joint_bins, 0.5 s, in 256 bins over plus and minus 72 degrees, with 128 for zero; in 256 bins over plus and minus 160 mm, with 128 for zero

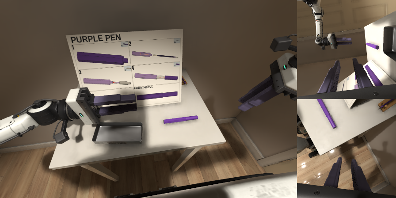R joints 21 103 -15 122 -71 79 -26, 349 -381 105, 12 16 -98, 80 -60 0, 26. L joints 50 59 -71 115 -16 37 -11, 379 8 140, 0 -100 0, 0 0 -100, 36. Torso joints 328. Base. Head -8 50. Camera 146 -11 432, 64 -9 -77, -14 -99 0

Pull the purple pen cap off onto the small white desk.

169 101 90 128 122 139 130 53 128 128 128 128 128 128 128 72 127 128 128 128 128 128
